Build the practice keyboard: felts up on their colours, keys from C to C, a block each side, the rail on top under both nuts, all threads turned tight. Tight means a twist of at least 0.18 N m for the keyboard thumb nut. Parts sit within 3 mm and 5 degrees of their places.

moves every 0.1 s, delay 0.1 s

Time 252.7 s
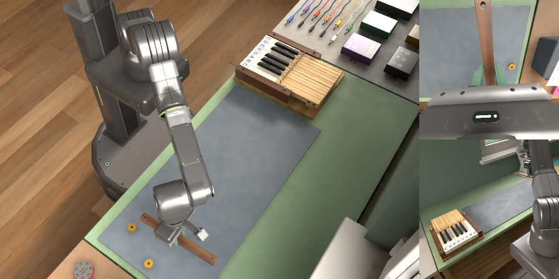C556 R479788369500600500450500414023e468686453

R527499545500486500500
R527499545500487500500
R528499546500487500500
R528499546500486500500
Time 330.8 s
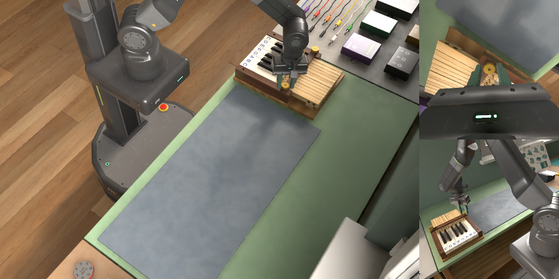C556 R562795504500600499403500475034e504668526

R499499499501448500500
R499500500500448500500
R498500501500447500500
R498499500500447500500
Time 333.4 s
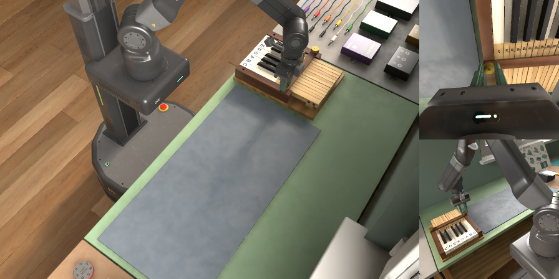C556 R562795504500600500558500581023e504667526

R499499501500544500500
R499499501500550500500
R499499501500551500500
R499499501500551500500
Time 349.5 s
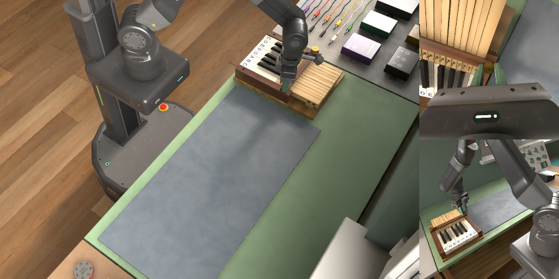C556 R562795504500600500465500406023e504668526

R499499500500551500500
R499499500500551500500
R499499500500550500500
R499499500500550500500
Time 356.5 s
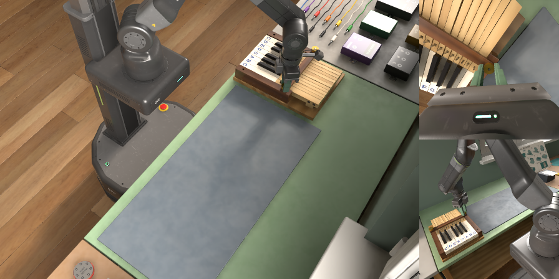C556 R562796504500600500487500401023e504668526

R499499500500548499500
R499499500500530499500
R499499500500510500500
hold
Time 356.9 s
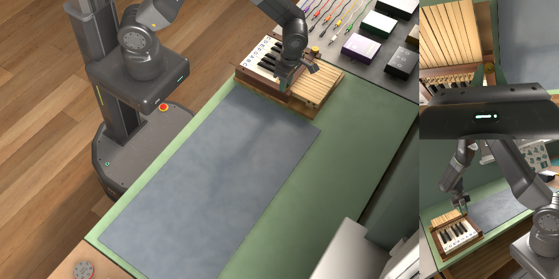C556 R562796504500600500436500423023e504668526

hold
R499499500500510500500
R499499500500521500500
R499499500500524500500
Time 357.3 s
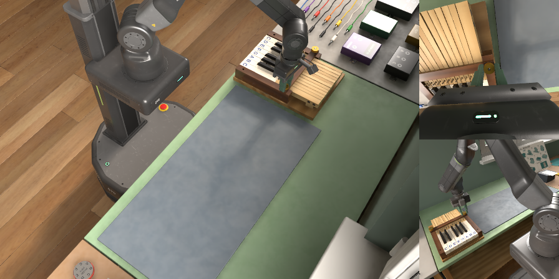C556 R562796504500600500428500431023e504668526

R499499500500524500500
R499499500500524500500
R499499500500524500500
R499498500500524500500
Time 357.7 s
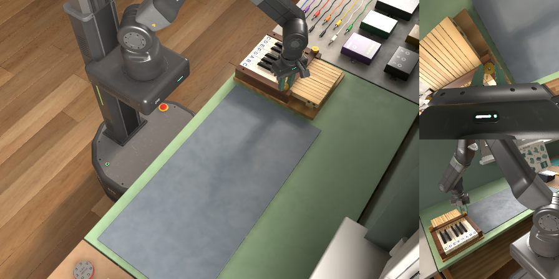C556 R562796504500600500408500462023e504668526

R499498500500524500500
R499498500500524500500
R499498500500525500500
R499498500500525500500
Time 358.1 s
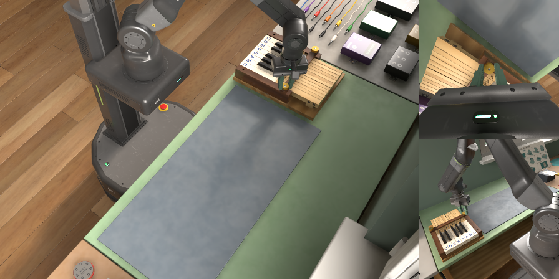C556 R562796504500600500400500497023e504668526

R499498500500524500500
R499499500500500500500
hold
hold
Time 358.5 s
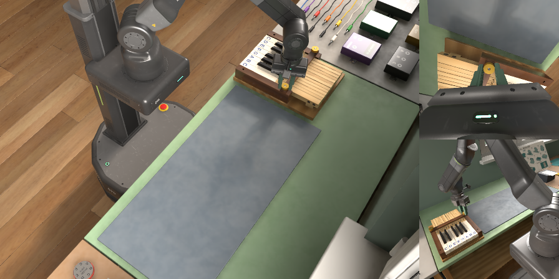C556 R562796504499600500401499515024e504668526

hold
hold
R499499500500501500500
R499499500500506500500
R499499500500513500500
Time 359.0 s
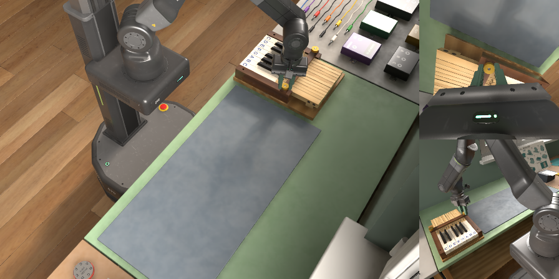C556 R562796504499600500401499513023e504668526

R499499500500516499500
R499499500500514499500
R499499500500509500500
hold
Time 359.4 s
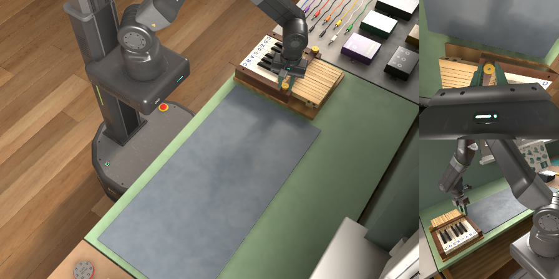C556 R562796504500600500405500533024e504668526

hold
R499500500500501500510
R499500500500501500509
hold
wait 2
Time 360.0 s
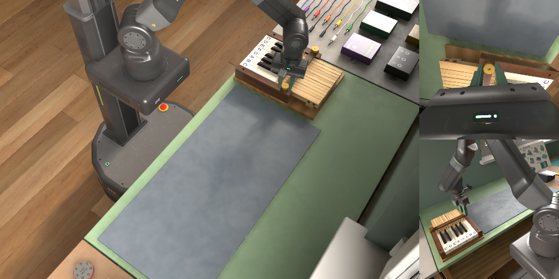C556 R562796504499600500406500534035e504668526

hold
hold
hold
R498487499
R496476498
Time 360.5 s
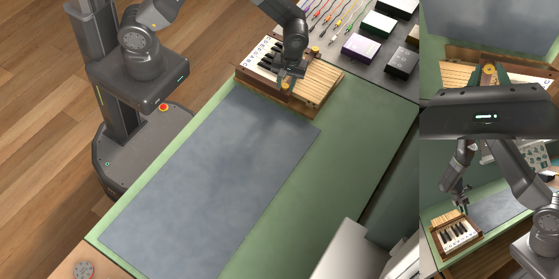C556 R562794503499600500406499534033e503667526

R490471495
R484472491500502500526
R474475485500506500500
R466479480500509500500
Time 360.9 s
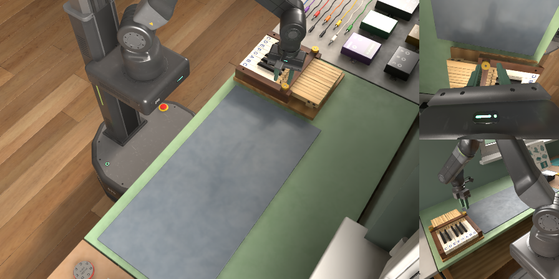C556 R555782499500600500407500538033e492660524

R461481478500509500500
R460482478500509500500
R460483478500509500500
R460483477500509500500
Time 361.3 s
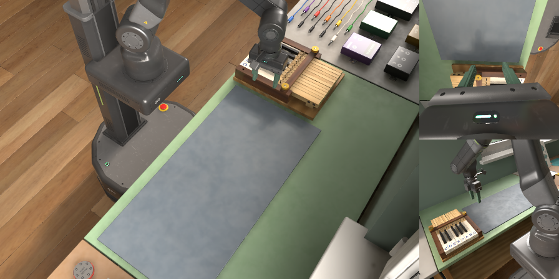C556 R537774490500600500414500551059e477653522

R460482477500509501500
R461482477499509501500
R462483478499508501500
R465485480500508500500
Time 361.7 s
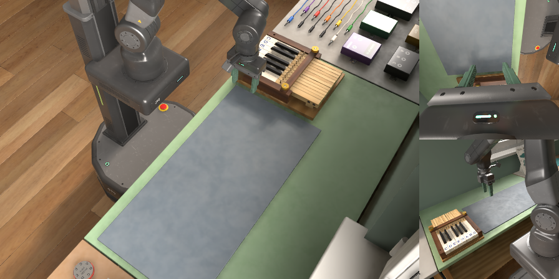C556 R520766479500600500421500562059e463649522

R473488485500506500500
R482492490499504501500
R491496495
hold
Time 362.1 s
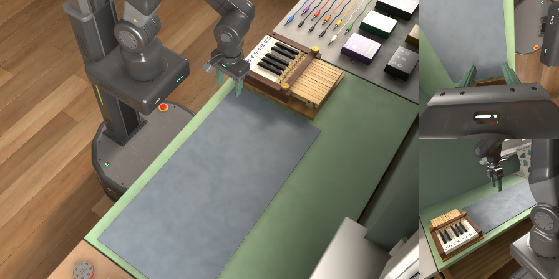C556 R511763475500600500426500567059e456647522

R500500500500500500500
R500500500
hold
hold
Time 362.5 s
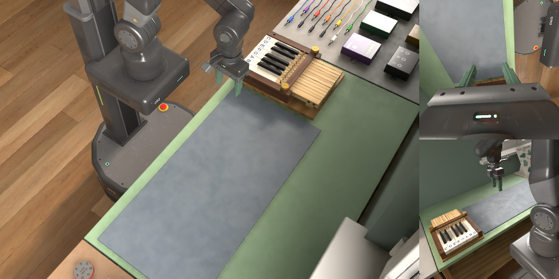C556 R512763474500600500426500567059e456647522

hold
hold
hold
hold
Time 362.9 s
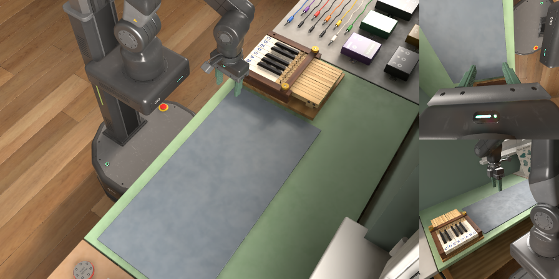C556 R512763474500600500426500567059e456647522

done
